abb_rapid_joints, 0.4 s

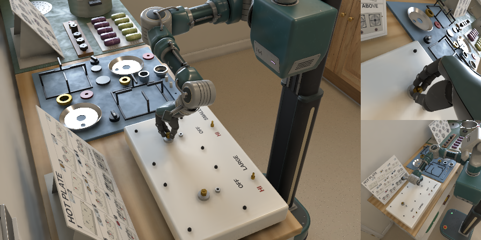R joints 89 4 -98 94 74 -116 156, 473 57 962, 0 0 -100, 37 -93 0, 8, tips 13 36 124, 24 59 126, 6 58 125, -10 43 56, -22 42 50. Torso joints 711. Base. Camera 813 875 1767, -32 -69 -65, -90 43 -2
MoveAbsJ [89.1,4.0,-98.0,94.2,74.2,-116.3,156.4], vmax, fine, tool0;
g_MoveTo 7.9;
Set_thumb [12.7,35.8,124.3];
Set_index [23.8,59.4,125.8];
Set_middle [5.6,58.1,124.9];
Set_ring [-9.9,42.9,55.8];
Set_little [-21.9,42.0,50.5];
Set_torso [710.9];
Set_base [0.0,0.0,0.0];

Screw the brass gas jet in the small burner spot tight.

MoveAbsJ [89.6,4.5,-98.5,95.8,73.0,-115.3,153.3], vmax, fine, tool0;
g_MoveTo 15.6;
Set_thumb [13.5,30.3,124.4];
Set_index [23.6,64.4,125.5];
Set_middle [5.6,62.4,124.6];
Set_ring [-10.2,42.3,56.1];
Set_little [-21.4,41.6,50.8];
Set_base [0.1,0.2,0.0];
